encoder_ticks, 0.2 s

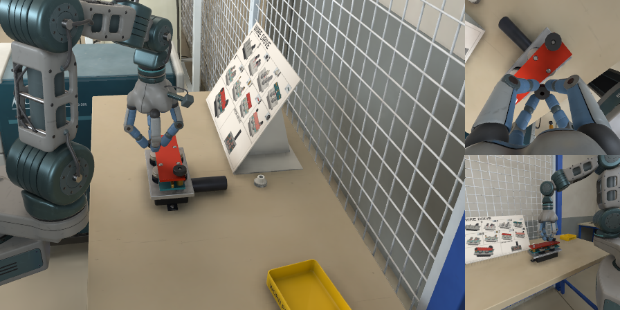R joints 42 -70 -1 119 0 62 -132, 448 32 140, 0 0 -100, -94 34 0, 24, tips 0 -21 156, 21 0 157, 0 21 157, -22 0 157. Torso joints 578. Base. Camera 24 -908 773, 48 69 -54, 84 -54 6
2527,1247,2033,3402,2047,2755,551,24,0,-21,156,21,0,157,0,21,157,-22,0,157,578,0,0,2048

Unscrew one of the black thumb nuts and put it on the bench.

2557,1248,1995,3447,2046,2752,628,9,0,-8,150,-1,1,145,-2,-2,144,-3,1,146,578,0,0,2048
